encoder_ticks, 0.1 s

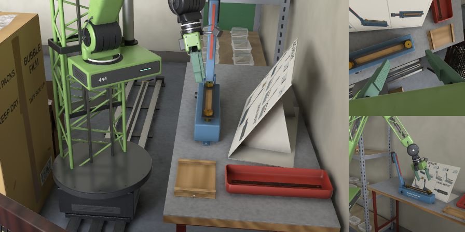R joints 0 21 124 0 14 131, 743 0 191, 36 0 -93, 70 -66 27, 90. Torso joints 560. Base. Camera 1802 -841 757, -72 51 -46, 57 82 2
2049,2290,3454,2052,2207,3537,90,560,0,0,2048

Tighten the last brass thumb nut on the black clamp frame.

2048,2257,3525,2047,2072,3542,90,560,0,0,2048
